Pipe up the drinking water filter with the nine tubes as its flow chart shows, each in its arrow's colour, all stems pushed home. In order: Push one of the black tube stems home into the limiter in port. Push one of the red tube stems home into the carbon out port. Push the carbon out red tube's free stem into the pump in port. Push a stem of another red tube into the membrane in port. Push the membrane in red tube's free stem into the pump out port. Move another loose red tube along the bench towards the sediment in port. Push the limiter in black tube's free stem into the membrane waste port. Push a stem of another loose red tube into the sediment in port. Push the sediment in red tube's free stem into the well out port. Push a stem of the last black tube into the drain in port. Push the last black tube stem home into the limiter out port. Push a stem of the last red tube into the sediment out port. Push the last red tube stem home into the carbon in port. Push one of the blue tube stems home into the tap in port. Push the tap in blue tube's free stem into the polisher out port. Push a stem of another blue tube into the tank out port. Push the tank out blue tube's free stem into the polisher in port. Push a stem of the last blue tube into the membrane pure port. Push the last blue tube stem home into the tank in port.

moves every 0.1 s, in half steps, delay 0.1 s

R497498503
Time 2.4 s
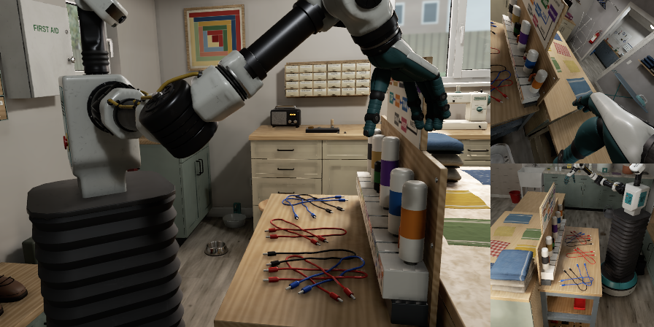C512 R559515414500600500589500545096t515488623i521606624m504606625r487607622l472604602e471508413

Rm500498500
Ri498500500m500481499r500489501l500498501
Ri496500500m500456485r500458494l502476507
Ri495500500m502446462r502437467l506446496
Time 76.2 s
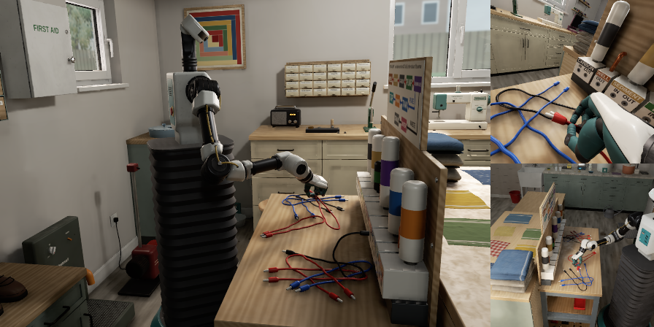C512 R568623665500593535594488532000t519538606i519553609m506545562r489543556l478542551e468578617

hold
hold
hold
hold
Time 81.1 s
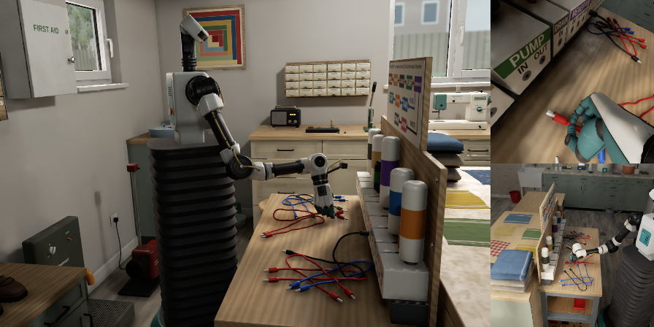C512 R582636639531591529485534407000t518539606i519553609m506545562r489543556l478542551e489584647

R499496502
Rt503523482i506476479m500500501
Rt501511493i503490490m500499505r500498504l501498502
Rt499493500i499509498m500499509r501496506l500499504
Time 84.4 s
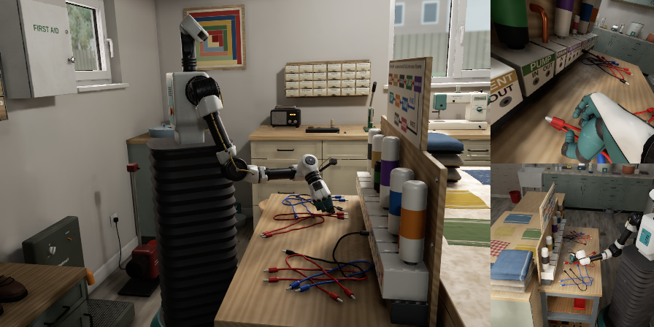C512 R583632637540592497496498400012t517528606i517567607m506543574r490540566l479539560e484588657

R503518500t500498501i500501501m500500501r500500501l500501500
Rt500498501
Rm500500501l500500501
hold
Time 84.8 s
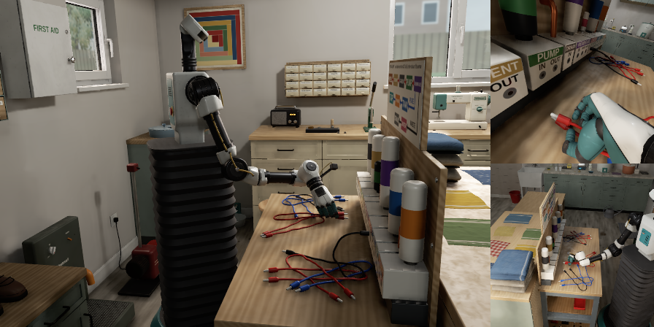C512 R585637636541591499501498400010t517529606i518565607m506543574r490540566l479539559e484588656

hold
hold
Rt500505500i500496500
hold
Ri500495500
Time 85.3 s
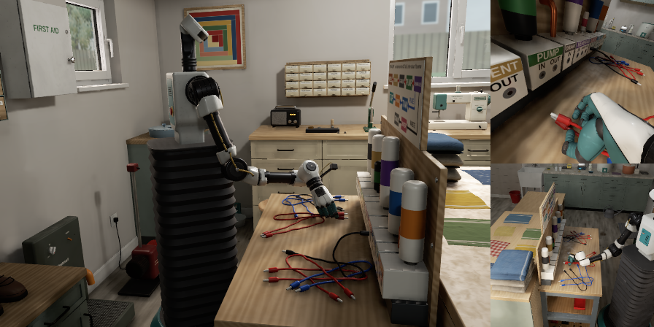C512 R584637636541591499501499400010t517529606i518565607m506543574r490540567l478539560e484588656

Ri500495500
Rt500501500i500495500
Rt500502500i500495500
Rt500503500i500495500
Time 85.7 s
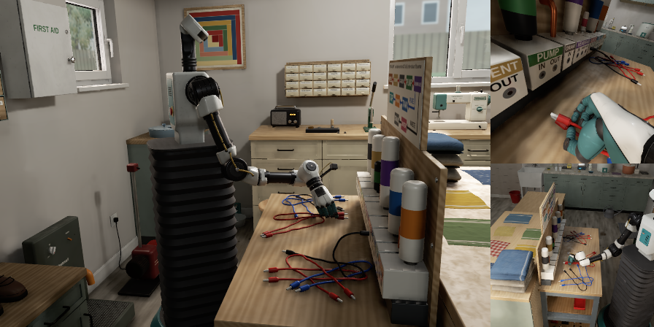C512 R584637636541591499501498400002t517533606i518559608m506543574r490540567l478539560e484588656

Rt500503500i500495500
Rt500503500i500495500
Rt500503500i501495499
Rt500504499i500499499
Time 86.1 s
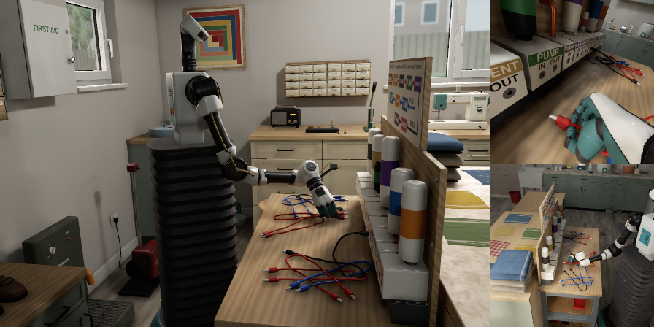C512 R584637636541591499501498400000t517536607i519554609m506543574r490540567l478539560e484588656

Rt500501499i500498499
Rt501509495i502490494m500500498r500500498l501500498
Rt502514491i503485490m500500497r500500497l501500497
Rm500500497r500500497
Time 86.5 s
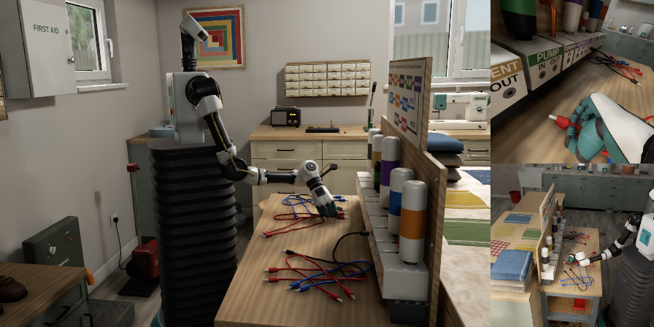C512 R584637636541591499501499400000t517536607i519554609m506543574r490540566l479539560e484588656

Rm500500497r500500497l501500497
Rm500500497r500500497
Rm500500497r500500497l501500498
Rt501514492m500500497r500500497l500500498
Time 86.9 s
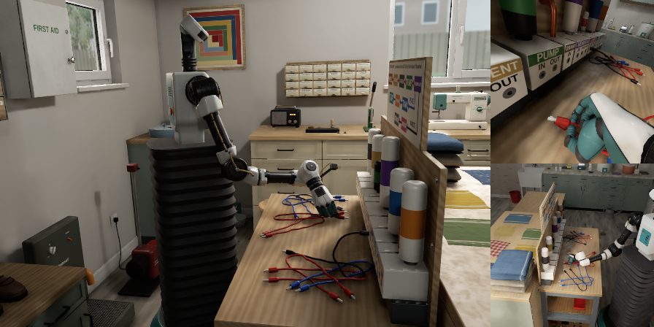C512 R584637636541591499501498400000t518537606i519553608m506543570r490540562l479539556e484588656

Rt502515492i503486491m500500497l500500498
Rt502515491i503485490m500500497r500501497l500500498
Rt502516491m500500497l500501498
R499494502t502516490i504484489m500501498
